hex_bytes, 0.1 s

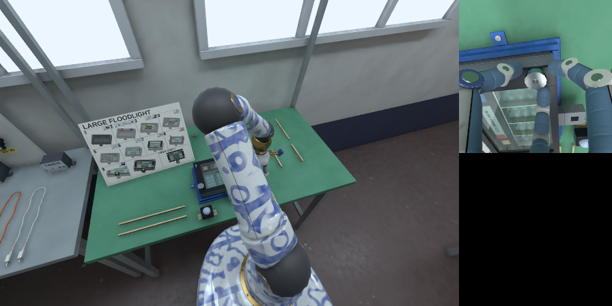R 119 720 495, 1 100 1, -36 2 -93, 33, tips 0 -26 146, 23 12 147, -11 19 143. Base. Camera 1605, 0 77 64, 100 0 0

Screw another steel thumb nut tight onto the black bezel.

8048098067EF7F9599ACF8008008007DA7CE7F17DC7FF7FF800800800
